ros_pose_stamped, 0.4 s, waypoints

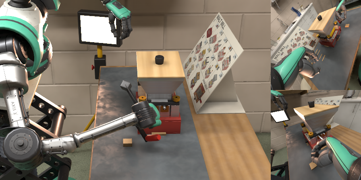R 426 -188 108, -45 50 -74, 74 67 0, 13, tips 14 30 124, 24 56 125, 9 61 126, -10 43 56, -22 42 51. L 377 244 235, -1 -1 -100, -82 57 0, 20, tips 15 -29 124, 23 -65 125, 6 -64 125, -10 -41 66, -21 -39 59. Base. Camera 386 -1327 858, 3 87 -49, 100 -3 0
right_pose: {position: {x: 0.4263, y: -0.1883, z: 0.1081}, orientation: {x: -0.380, y: -0.851, z: -0.147, w: 0.331}}
right_gripper: {position: 0.0130}
right_thumb: {thumb_x: 0.0142, thumb_y: 0.0301, thumb_z: 0.1241}
right_index: {index_x: 0.0241, index_y: 0.0556, index_z: 0.1246}
right_middle: {middle_x: 0.0086, middle_y: 0.0605, middle_z: 0.1258}
right_ring: {ring_x: -0.0101, ring_y: 0.0433, ring_z: 0.0559}
right_little: {little_x: -0.0219, little_y: 0.0417, little_z: 0.0509}
left_pose: {position: {x: 0.3775, y: 0.2441, z: 0.2355}, orientation: {x: 0.462, y: -0.887, z: 0.002, w: 0.006}}
left_gripper: {position: 0.0203}
left_thumb: {thumb_x: 0.0147, thumb_y: -0.0293, thumb_z: 0.1238}
left_index: {index_x: 0.0234, index_y: -0.0647, index_z: 0.1251}
left_middle: {middle_x: 0.0059, middle_y: -0.0644, middle_z: 0.1252}
left_ring: {ring_x: -0.0098, ring_y: -0.0407, ring_z: 0.0658}
left_little: {little_x: -0.0211, little_y: -0.0394, little_z: 0.0593}
base: {forward: 0.0000, left: 0.0000, turn_left: 0.000}

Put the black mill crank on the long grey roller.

right_pose: {position: {x: 0.4484, y: -0.1884, z: 0.1126}, orientation: {x: -0.446, y: -0.766, z: -0.234, w: 0.398}}
right_gripper: {position: 0.0000}
right_thumb: {thumb_x: 0.0192, thumb_y: 0.0611, thumb_z: 0.1111}
right_index: {index_x: 0.0212, index_y: 0.0456, index_z: 0.1206}
right_middle: {middle_x: 0.0052, middle_y: 0.0434, middle_z: 0.1163}
right_ring: {ring_x: -0.0098, ring_y: 0.0437, ring_z: 0.0552}
right_little: {little_x: -0.0213, little_y: 0.0408, little_z: 0.0517}
left_pose: {position: {x: 0.3774, y: 0.2440, z: 0.2357}, orientation: {x: 0.462, y: -0.887, z: 0.002, w: 0.006}}
left_gripper: {position: 0.0204}
left_thumb: {thumb_x: 0.0146, thumb_y: -0.0292, thumb_z: 0.1239}
left_index: {index_x: 0.0233, index_y: -0.0651, index_z: 0.1251}
left_ring: {ring_x: -0.0098, ring_y: -0.0405, ring_z: 0.0650}
left_little: {little_x: -0.0213, little_y: -0.0394, little_z: 0.0591}
base: {forward: 0.0000, left: 0.0002, turn_left: 0.000}
